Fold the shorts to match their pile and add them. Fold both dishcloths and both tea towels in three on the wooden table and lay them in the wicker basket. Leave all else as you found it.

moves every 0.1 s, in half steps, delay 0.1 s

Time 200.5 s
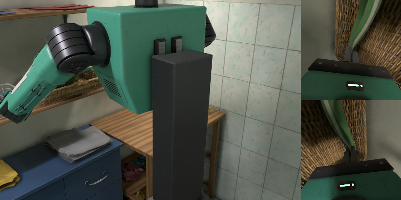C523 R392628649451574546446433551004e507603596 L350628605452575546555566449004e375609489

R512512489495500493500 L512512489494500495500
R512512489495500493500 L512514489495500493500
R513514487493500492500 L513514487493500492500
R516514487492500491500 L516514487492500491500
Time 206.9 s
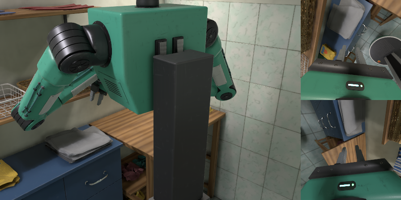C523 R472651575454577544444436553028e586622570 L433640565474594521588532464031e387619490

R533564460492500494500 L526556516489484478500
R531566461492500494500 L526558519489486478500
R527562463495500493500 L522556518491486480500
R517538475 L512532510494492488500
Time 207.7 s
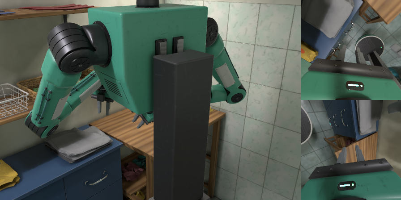C523 R480667566458582540441442556028e593622564 L439655570490599509596513474031e396625490

hold
R497498497 L498496496
L495496496
hold
hold
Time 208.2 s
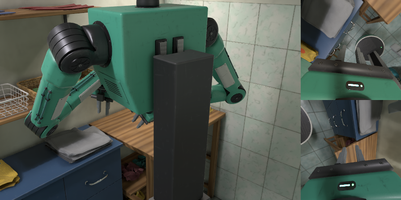C523 R479667566458582540441442556028e592622564 L438654570489599509596513474031e395624490

hold
B501498499
B503493496
B506485492
B509477487
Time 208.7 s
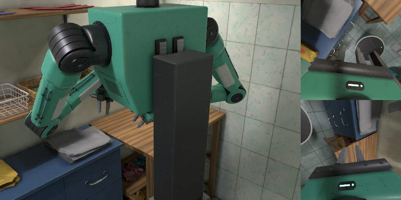C523 R481667567459582540441442556028e595622565 L440654572490599510595513473031e397624495

B512470482
B515463478
R504500501 B517457475
B519452472
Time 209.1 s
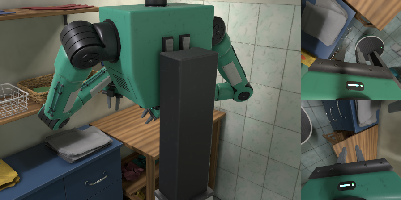C523 R495667582461582543444442560028e610622574 L454654589490599510594512467031e408624516

B521447469
B522442467
B523438465
B524437463
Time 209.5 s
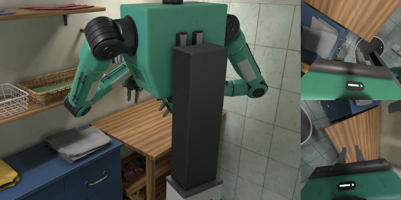C523 R520667604465582546450442565028e635622584 L480654614491599511590512458031e428624547

B525436462
L501498496 B525435462
B524435463
B524437464
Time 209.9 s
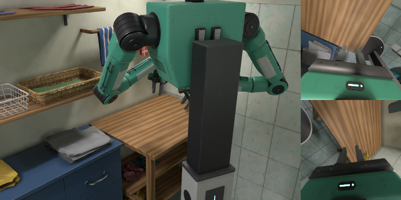C523 R553667626471582550458442570028e665622594 L515654641492599512585513448031e455625580

B523440465
B522444467
B520448470
B518453473
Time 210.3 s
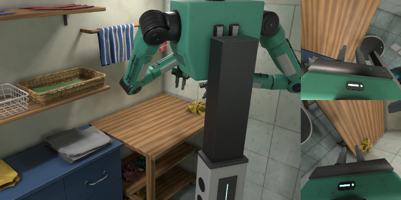C523 R585667643476582553466442574028e691623599 L548654662493599512579513440031e481625607

B516459476
B514466480
B511473484
B508480488
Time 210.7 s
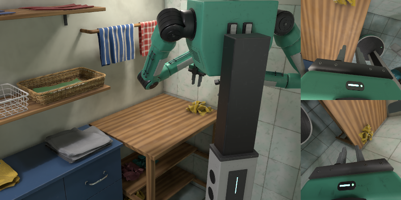C523 R607667652480582554471442576028e708623601 L572654674494599513574513434031e499625622

B505487492
hold
hold
hold
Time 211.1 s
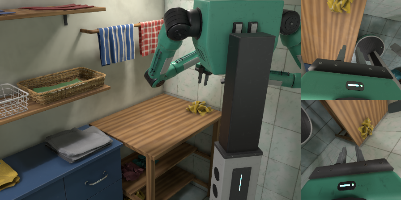C523 R613667655481582554473442577028e712623601 L578654677495599513573513433031e503625625

hold
hold
hold
hold
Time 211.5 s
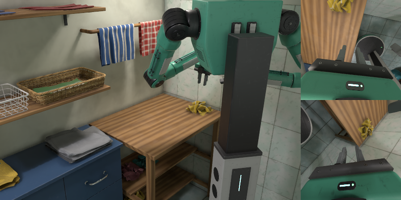C523 R612667654481582555473442577028e712622601 L578654677495599513573513433031e503624625

hold
hold
hold
R498504499 L498504499
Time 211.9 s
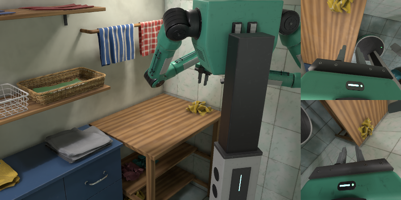C523 R612667654481582555473442577028e712622601 L578654677495599513573513433031e503624625

R498514499e499516502 L500514497e502516501
R500526497e500530503 L500526497e500530503
R500534497e500540503 L498534499e500538503
R498542499e499542502 L498542499e500540500
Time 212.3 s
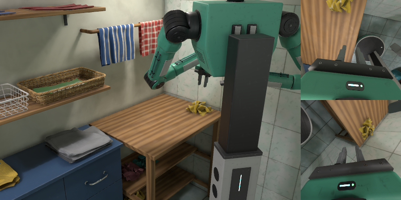C523 R612672654481582555473442577028e712628601 L578659677495599513573513433031e503630625

R497550497e498542499 L497550497e500544497
R498548496e498542499 L498548496e500542497
R500542497e499542502 L500542497e500540500
R498540499e499542502 L498540499e500540500
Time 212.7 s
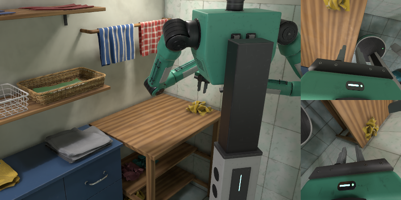C523 R612682654481582555473442577028e712637600 L578670677495599513573513433031e503640625

R498536499e499540502 L498536499e500540500
R500536497e500540503 L497536497e500538500
R500540497e500540503 L498538496e499540502
R498538499e499542502 L500538497e500540503
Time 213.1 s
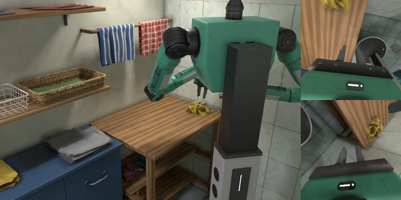C523 R612691654481582555473442577028e712646600 L578678677495599513573513433031e503648625

R498536499e499542502 L498538499e502540501
R500538497e499542502 L498538499e500540500
R498540496e499542502 L500540497e500540500
R497538497e499540502 L500538497e502540501
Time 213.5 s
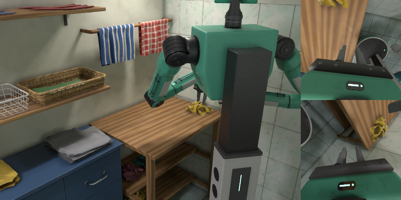C523 R612700654481582555473442577028e712655600 L578687677495599513573513433031e503658625

R498538499e499540502 L498538499e500540500
R498538499e500540503 L497538497e499540502
R500538497e500540503 L497538497e499540502
R500538497e499542502 L500538497e502540501
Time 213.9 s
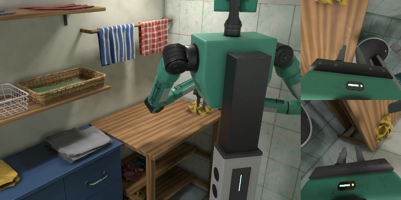C523 R612709654481582555473442577028e712664601 L578696677495599513573513433031e503666625

R498536499e499542502 L500534497e500540503
R498528499e499542504 L498528499e501538506
R498516499e499530504 L498518499e502526504
R498506499e500512503
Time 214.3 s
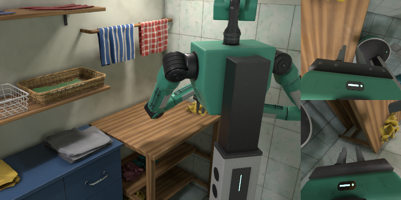C523 R612717654481582554473442577028e712672601 L578704677495599513573513433031e503674625

hold
hold
hold
hold
L511506534497496497500
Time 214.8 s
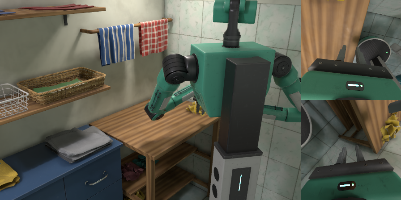C523 R612717655481582555473442577028e712672601 L578704677495599513573513433031e503674625

L523510570493492497500
L527510584493490497500
L527510584493488497500
L527510581492490494500
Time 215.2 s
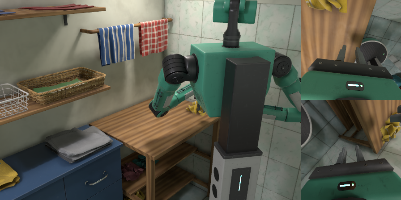C523 R612717655481582555473442577028e712673601 L583706691496600508578508437031e514670634

L527508581494490495500
L526508583494490495500
L525508577494490495500
L515504545497494497500
